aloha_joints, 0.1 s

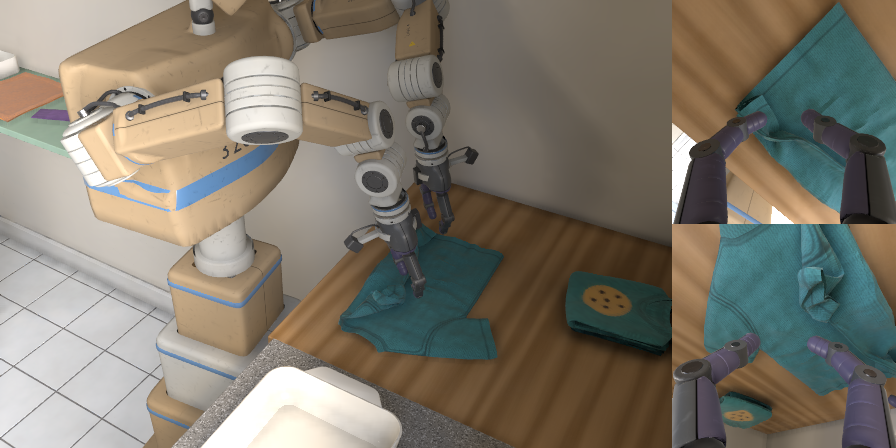R joints 119 4 -126 99 -45 10 53, 431 -66 984, 20 16 -97, -68 73 -2, 44, tips 0 -31 146, 0 30 146. L joints 112 3 -117 92 -71 12 -50, 417 136 974, 12 14 -98, 68 -73 -2, 32, tips 0 24 146, 0 -24 147. Torso joints 541. Base. Camera 679 -906 1720, -34 74 -58, 91 42 0
[1.950, 0.050, -2.043, 1.612, -1.241, 0.218, -0.878, 0.25, 0.000, 0.024, 0.146, 0.000, -0.024, 0.147, 2.069, 0.070, -2.193, 1.722, -0.777, 0.176, 0.918, 0.35, 0.000, -0.031, 0.146, 0.000, 0.030, 0.146, 0.541, 0.000, 0.000, 0.000]

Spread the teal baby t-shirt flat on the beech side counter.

[1.948, 0.028, -2.050, 1.618, -1.249, 0.231, -0.708, 0.25, 0.000, 0.025, 0.146, 0.000, -0.024, 0.147, 2.071, 0.081, -2.212, 1.731, -0.736, 0.212, 0.774, 0.35, 0.000, -0.031, 0.146, 0.000, 0.030, 0.146, 0.542, 0.000, 0.000, 0.000]
